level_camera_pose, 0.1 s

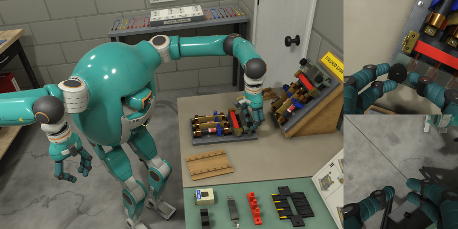R -344 599 565, 0 100 0, 63 0 78, 17, tips 0 -17 145, 12 16 146, -12 16 147. L 233 697 859, 0 100 1, -39 -1 92, 19, tips 0 19 144, 12 -24 147, -12 -12 143. Base. Camera 772, -6 59 81, 99 11 0
R414650391500600500563500578017t500500500i500500500m500500500 L558674465500600501461499592019t500500500i500500500m500500500 B500500500

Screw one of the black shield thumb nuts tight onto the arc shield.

R414650391500600500563500578016t500501500i500499500m500499500 L557674464500600501462499593018t500499502i500506500m500496504
